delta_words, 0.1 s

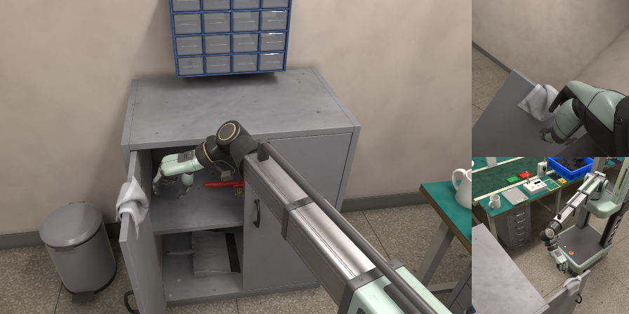R -171 645 699, -34 94 5, -94 -33 -10, 22, tips 15 21 124, 15 73 125, 6 43 74, -10 40 66. Camera 1526, 0 60 80, 100 0 0

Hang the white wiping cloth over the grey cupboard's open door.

R right 34 up 49 near 23 tipaway 0 open 1t499499500i500500500m500500500r500500500
